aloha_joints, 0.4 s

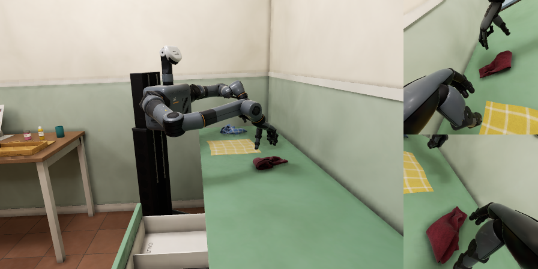R joints 61 49 -51 94 81 -62 -7, 642 -66 932, 0 1 -100, 52 85 1, 92, tips 17 -8 124, 29 101 125, 6 101 125, -13 41 66. L joints 31 85 -27 143 63 -69 52, 486 188 987, 0 0 -100, -96 28 0, 44, tips 17 -16 123, 26 -77 124, 6 -77 125, -13 -40 67. Torso joints 593. Base. Camera 947 -1328 1338, -44 86 -26, 89 45 -4
[0.549, 1.491, -0.469, 2.494, 1.096, -1.204, 0.911, 0.46, 0.017, -0.016, 0.123, 0.026, -0.077, 0.124, 0.006, -0.077, 0.125, -0.013, -0.040, 0.067, 1.066, 0.852, -0.886, 1.644, 1.422, -1.083, -0.123, 0.96, 0.017, -0.008, 0.124, 0.029, 0.101, 0.125, 0.006, 0.101, 0.125, -0.013, 0.041, 0.066, 0.593, 0.000, 0.000, 0.000]

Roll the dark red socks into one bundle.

[0.550, 1.491, -0.469, 2.494, 1.096, -1.204, 0.911, 0.46, 0.017, -0.016, 0.124, 0.026, -0.077, 0.124, 0.006, -0.077, 0.125, -0.013, -0.040, 0.067, 1.000, 0.827, -0.973, 1.749, 1.139, -1.014, 0.232, 0.96, 0.017, -0.007, 0.124, 0.028, 0.101, 0.125, 0.006, 0.101, 0.125, -0.013, 0.041, 0.066, 0.593, 0.000, 0.000, 0.000]
